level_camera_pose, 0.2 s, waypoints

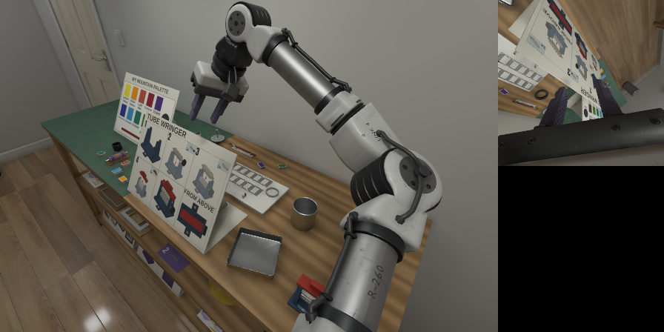R -107 254 541, -47 87 16, -82 -37 -44, 44. Base. Head 0 37. Camera 615, 0 60 80, 100 0 0
R473564385453587516418463456044 B500500500 E500500

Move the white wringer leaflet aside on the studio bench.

R467570399439578513430456444044
